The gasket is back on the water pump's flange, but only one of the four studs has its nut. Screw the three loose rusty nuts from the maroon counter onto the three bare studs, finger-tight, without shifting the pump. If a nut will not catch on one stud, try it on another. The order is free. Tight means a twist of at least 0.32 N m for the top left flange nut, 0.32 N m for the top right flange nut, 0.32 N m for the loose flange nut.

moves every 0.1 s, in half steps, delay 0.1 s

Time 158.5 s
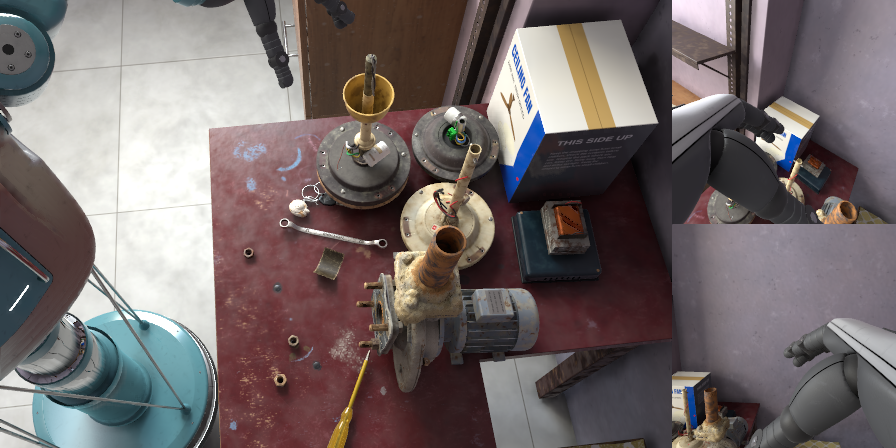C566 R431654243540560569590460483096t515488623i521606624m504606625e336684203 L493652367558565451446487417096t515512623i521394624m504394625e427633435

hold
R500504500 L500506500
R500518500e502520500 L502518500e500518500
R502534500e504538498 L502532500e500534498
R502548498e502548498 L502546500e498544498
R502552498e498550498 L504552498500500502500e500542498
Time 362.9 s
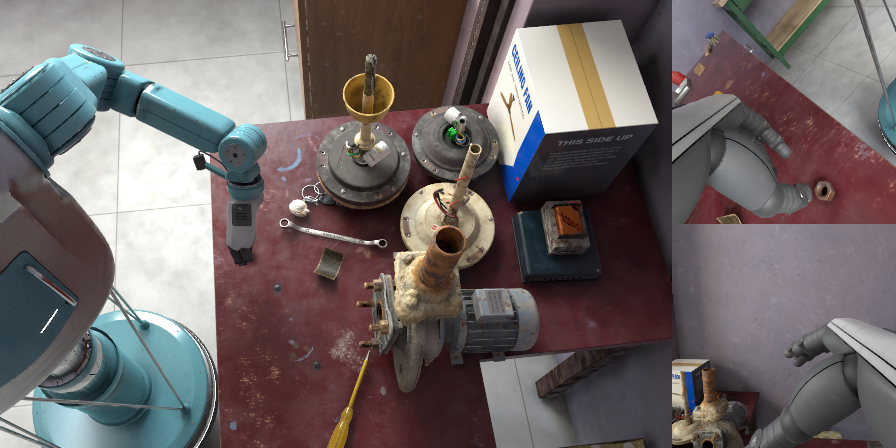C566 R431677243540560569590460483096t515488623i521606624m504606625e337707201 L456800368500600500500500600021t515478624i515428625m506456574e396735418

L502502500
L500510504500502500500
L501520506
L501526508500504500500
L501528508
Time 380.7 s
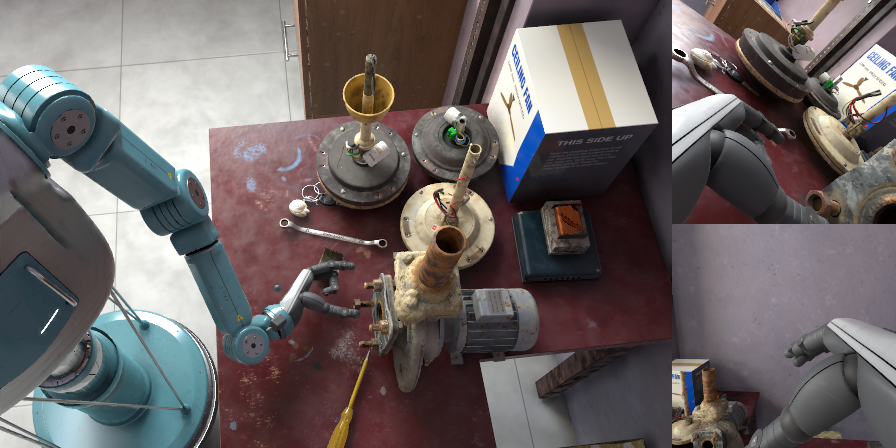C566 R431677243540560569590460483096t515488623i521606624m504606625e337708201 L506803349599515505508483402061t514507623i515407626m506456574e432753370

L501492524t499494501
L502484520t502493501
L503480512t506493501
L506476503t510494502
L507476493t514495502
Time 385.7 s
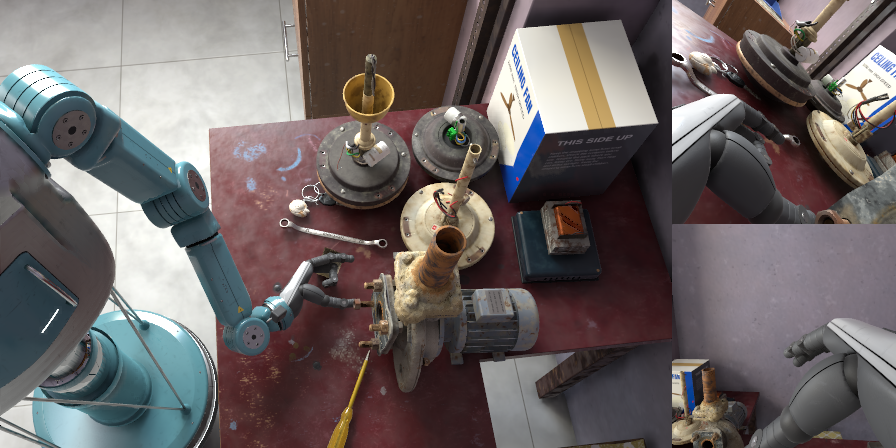C566 R431677243540560569590460483096t515488623i521606624m504606625e338708201 L506803353599516505508484402052t508499624i515407626m506456574e432753374

L505474495t512502501
L506478485t515505501
L507486475t513509500
L503496471t507510499
L501506474t500506499
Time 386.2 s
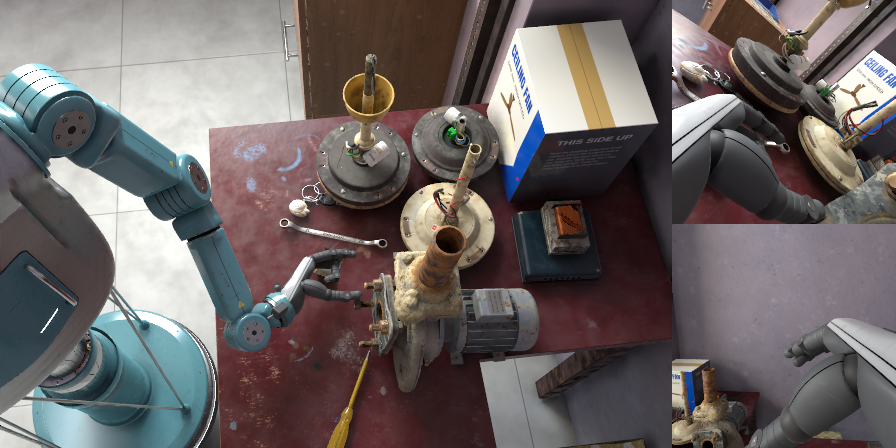C566 R431677243540560569590460483096t515488623i521606624m504606625e337708201 L507798351599515505508483402053t521500625i515407626m506456574e433753374

L500512482t495500500
L497518488t493498500
L498520496
L497522506t496498500
L496518517t496496500
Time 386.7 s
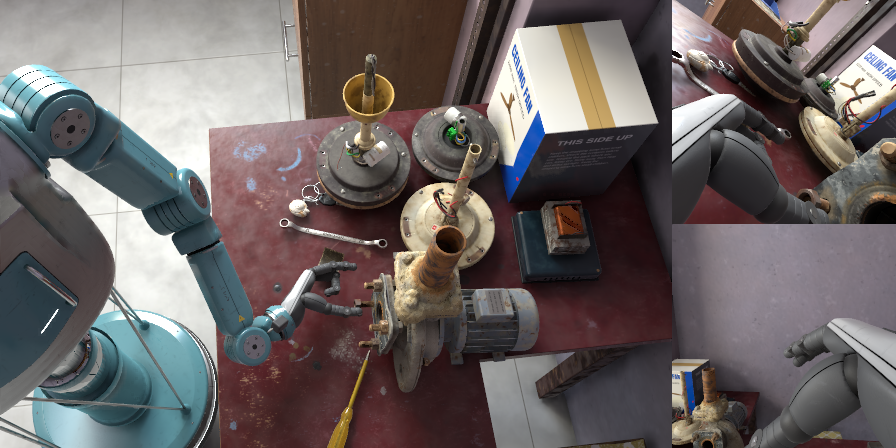C566 R431677243540560569590460483096t515488623i521606624m504606625e337708201 L507802347599515505508483402058t518504624i515407626m506456574e433753368

L497512523
L499502524t499494501
L501494526t501492501
L503486522t503492501
L504480514t506493501
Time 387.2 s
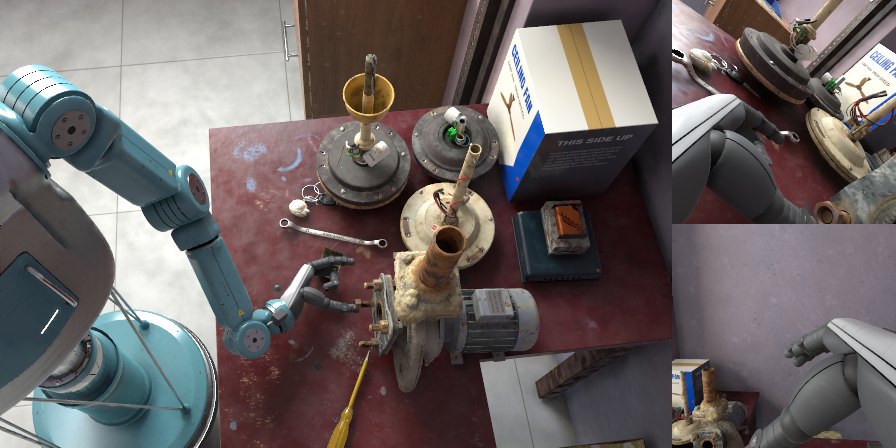C566 R431677243540560569590460483096t515488623i521606624m504606625e337708201 L506803353599515505508484402055t509501624i515407626m506456574e432753373

L504476503t508496501
L505476491t509500501
L506482483t509504500
L505490477t506507500
L503498473t503509499
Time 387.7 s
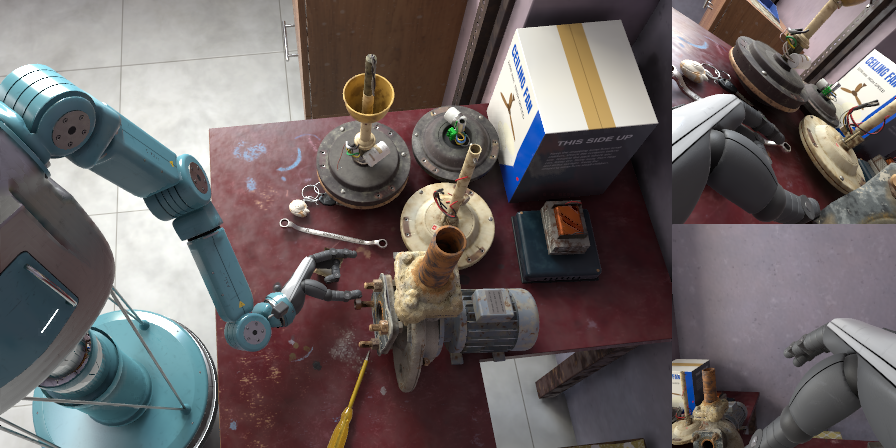C566 R431677243540560569590460483096t515488623i521606624m504606625e337708201 L507798352599515506508483402046t519492625i515407626m506456574e433753374

L499508476t499508499
L498514482t498506499
L497520490t496504500
L498520500t496502500
L497520510t496500500
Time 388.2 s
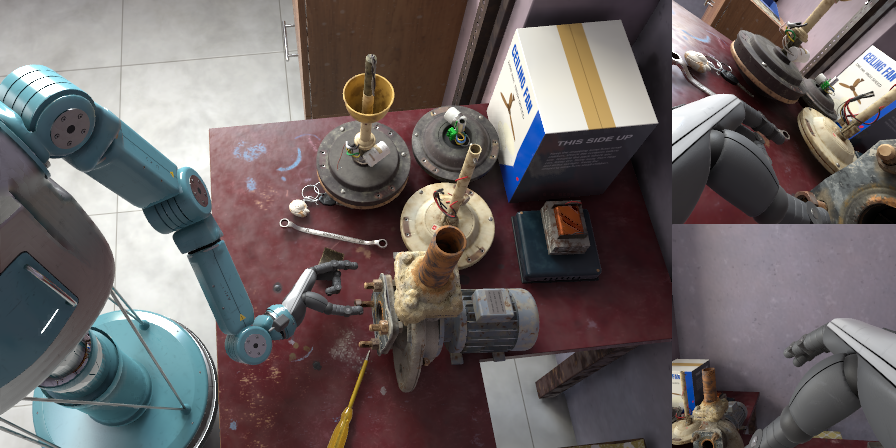C566 R431677243540560569590460483096t515488623i521606624m504606625e337708201 L507801347599515505508483402058t519504624i515407626m506456574e433753368

L498516518t496497500
L497508523t497496500
L499502522t498494501
Lt501493501
Lt503493501
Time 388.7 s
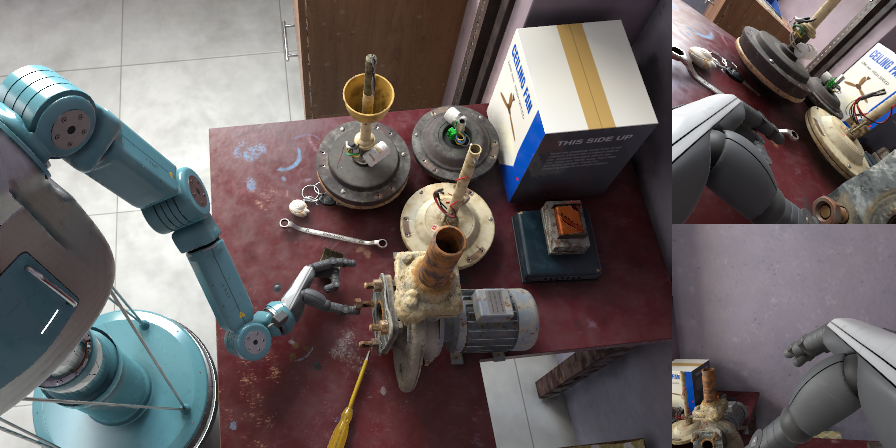C566 R431677243540560569590460483096t515488623i521606624m504606625e337708201 L507804351599515505508484402058t510505623i515407626m506456574e432753370

Lt505493501
Lt506494501
Lt507495501
Lt507496501
Lt507497501
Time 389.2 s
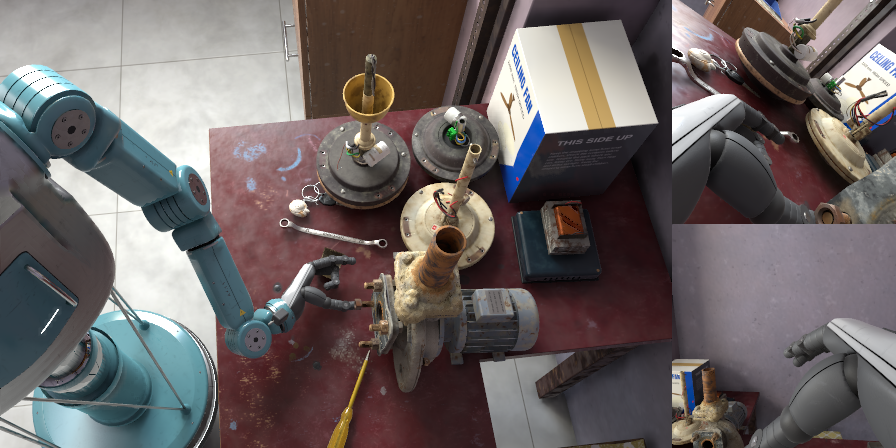C566 R431677243540560569590460483096t515488623i521606624m504606625e338708201 L507804352599515505508484402052t512498624i515407626m506456574e432753371

Lt508498501
L501492506t508500501
L500486514
L501478512t509502500
L504476502t510504500
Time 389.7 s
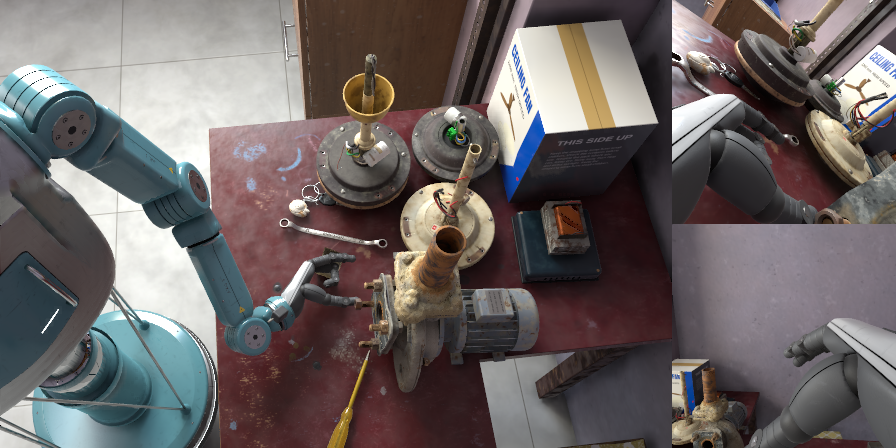C566 R431677243540560569590460483096t515488623i521606624m504606625e338708201 L507802354599515505508484402048t513494625i515407626m506456574e432753374

L505480489t507506499
L504486481t503507499
L502492480t496503500
L499500476t494501500
L500510480t494500500
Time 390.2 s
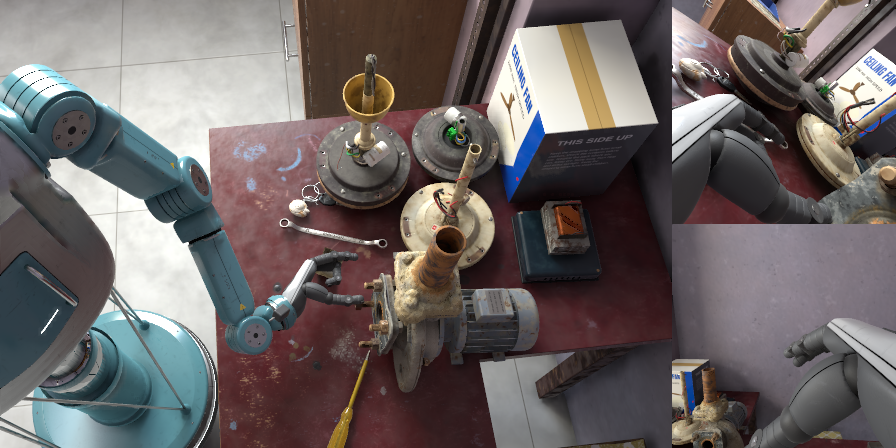C566 R431677243540560569590460483096t515488623i521606624m504606625e337708201 L508798350599515505508483402054t520501625i515407626m506456574e433753373

L498518484
L497522492t496500500
L496524502t495499500
L495520513t494498500
L496514521t495496500
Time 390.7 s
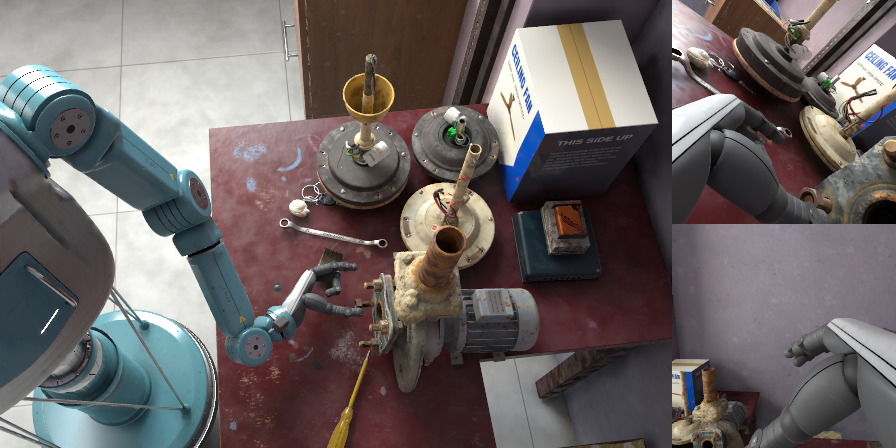C566 R431677243540560569590460483096t515488623i521606624m504606625e337708201 L507803348599515505508483402058t517504624i515407626m506456574e433753368

L499506526t496494500
L499498528t499493500
L501486524t502492501
L504478516t505494501
L505476505t507496501e496498517
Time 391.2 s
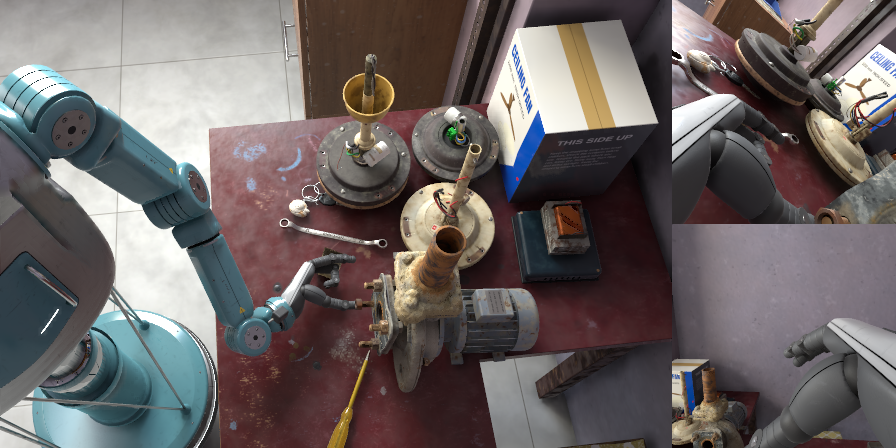C566 R431677243540560569590460483096t515488623i521606624m504606625e337708201 L507802353599516505508484402052t507498624i515407626m506456574e432753374

L507476491t509500501
L506482481t509504501
L505490475t507507500
L503500471t504510500
L501508472t500511499
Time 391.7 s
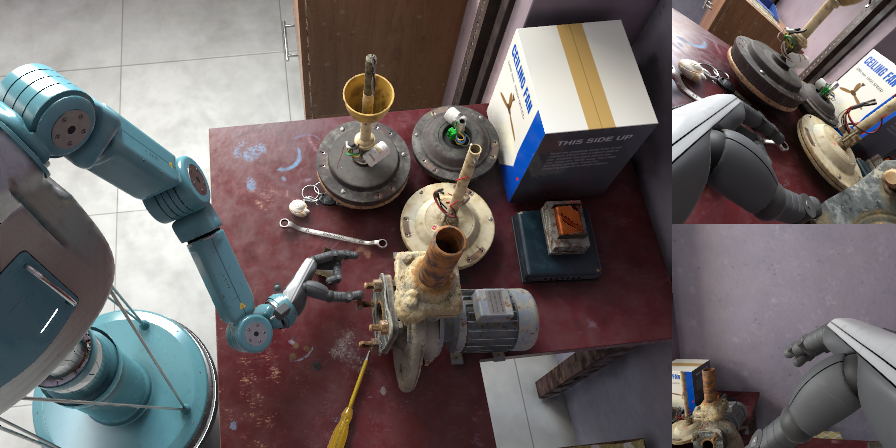C566 R431677243540560569590460483096t515488623i521606624m504606625e337708201 L508798351599515506508483402046t520493625i515407626m506456574e432753373

L498516480t497510499
L497522490t495506499
L496522502t495503499
L495520513t495500499
L498514518
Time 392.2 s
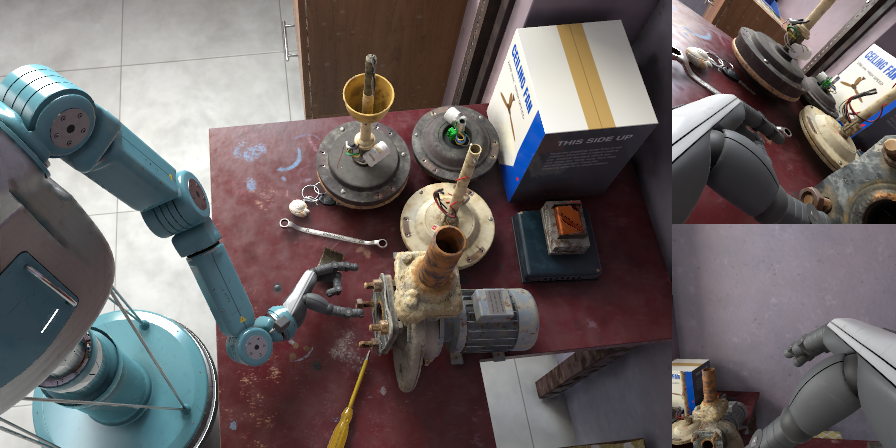C566 R431677243540560569590460483096t515488623i521606624m504606625e337708201 L507803348599515505508483402059t517506624i515407626m506456574e432753368

L499506524t498496500
L499496526t499495501
L501486524t501494501
L504478516t505494502
L505474507t508494502
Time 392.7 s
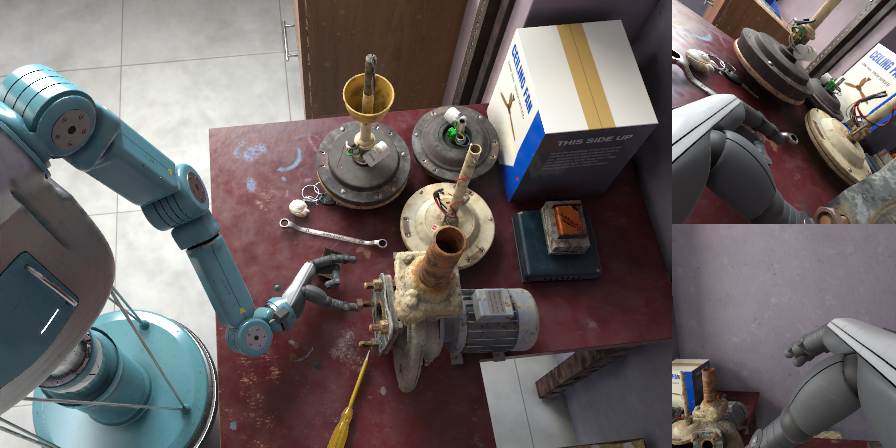C566 R431677243540560569590460483096t515488623i521606624m504606625e337708201 L507803353599516505508484402057t507503623i515407626m506456574e432753373

L507474495t512496502
L508476483t515500501
L507486473t513506500
L504498469t507509499
L503508471t502511499
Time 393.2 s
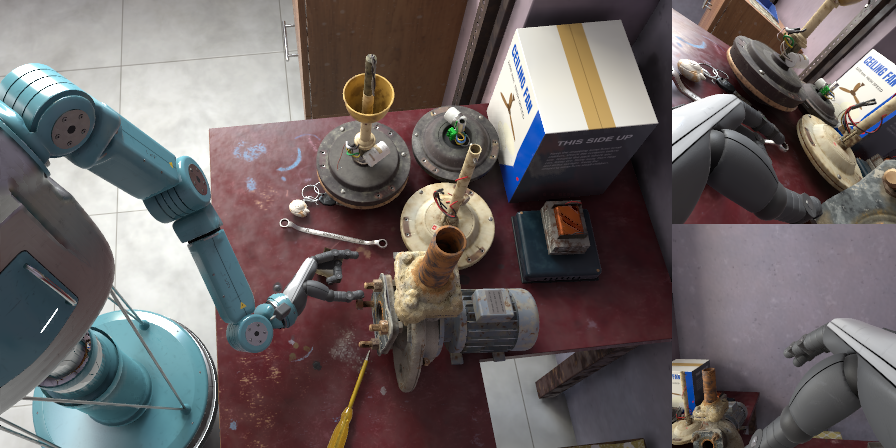C566 R431677243540560569590460483096t515488623i521606624m504606625e337707201 L508798351599515506508484402047t521493625i515407626m506456574e433753372

L500516482t498509499
L497520492t496505499
L496522502t494501500
L495518513t494498500
L496514521t495496501
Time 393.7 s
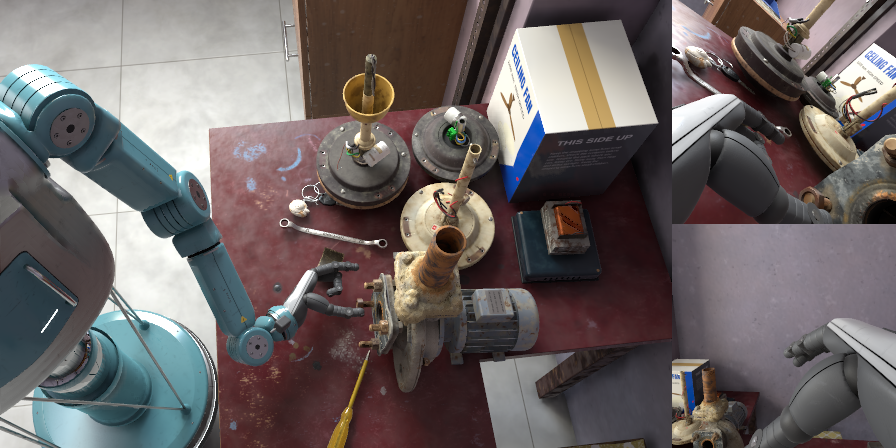C566 R431677243540560569590460483096t515488623i521606624m504606625e337708201 L508803348599515505508483402059t518505624i515407626m506456574e433753368

L499506524t495494501
L499498528t497492501
L501486524t501490501
L504478518t505490502
L505474505t508492502
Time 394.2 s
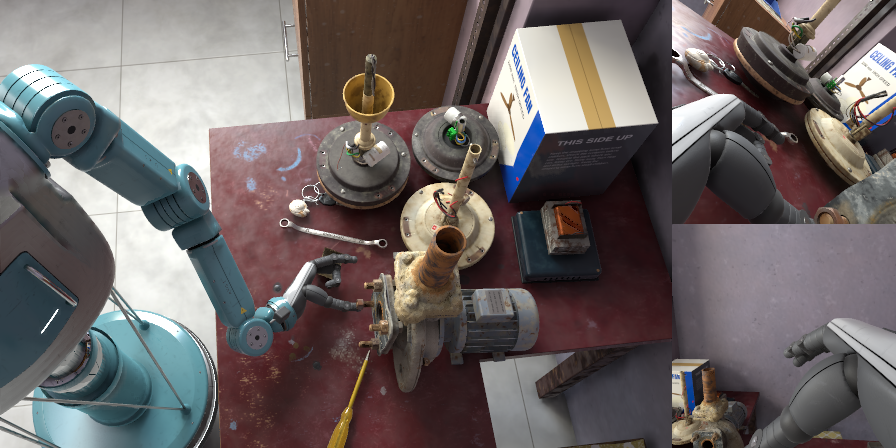C566 R431677243540560569590460483096t515488623i521606624m504606625e337708201 L507803353599516505508484402055t506501623i515407626m506456574e432753373

L507474495t512495502
L508476485t515499501
L509482475t515505501
L507496471t510509500
L503506471t504511499
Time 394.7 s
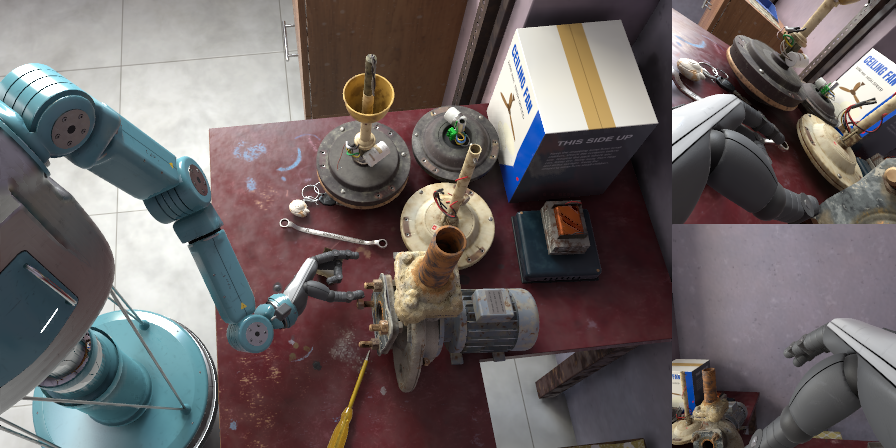C566 R431677243540560569590460483096t515488623i521606624m504606625e337707201 L508798351599515505508484402044t520491625i515407626m506456574e433752372

L498516480t499510499
L497522492t496508499
L496522502t495505499
L497520512t494502499
L498514520t492499500
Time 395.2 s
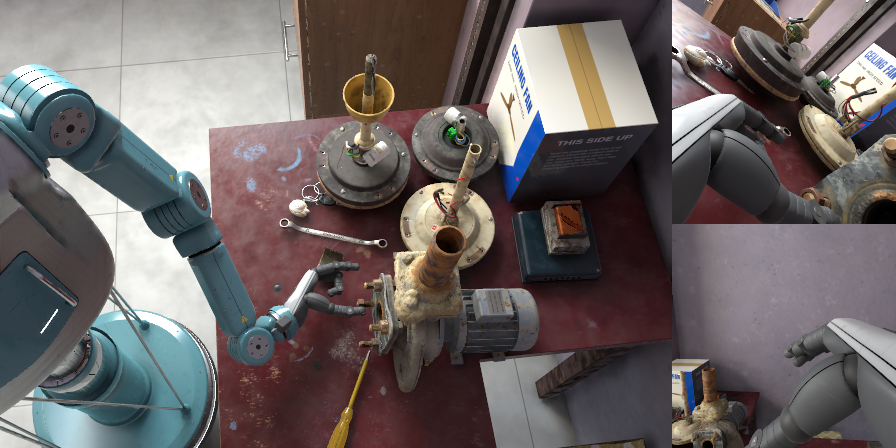C566 R431677243540560569590460483096t515488623i521606624m504606625e337708201 L508803348599515505508483402060t522506624i515407626m506456574e433753367

L497506525t492496500
L499502522t494493501
L500500514t498491501
Lt501492501
Lt503493501
